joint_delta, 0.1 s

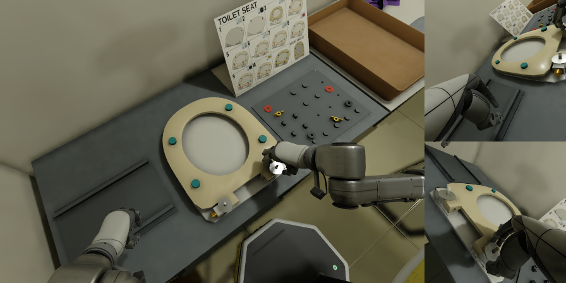R joints 0 22 -58 126 -15 -79 42, 392 -57 52, 3 -1 -100, 94 33 2, 38, tips 14 23 134, 26 76 135, 8 77 136, -11 46 60. L joints -8 63 -17 126 48 -50 9, 463 384 105, 0 0 -100, -87 50 0, 5, tips 16 -35 135, 17 -65 135, 7 -47 81, -11 -43 71. Torso joints 844. Base. Camera 295 226 711, 40 -22 -89, -56 -83 -4

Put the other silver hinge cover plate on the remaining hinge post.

R498501500495498507501497t500501500i500501500m500500501r500500500 L500500500500500500500499t500500500i500500500m500500500r500500500
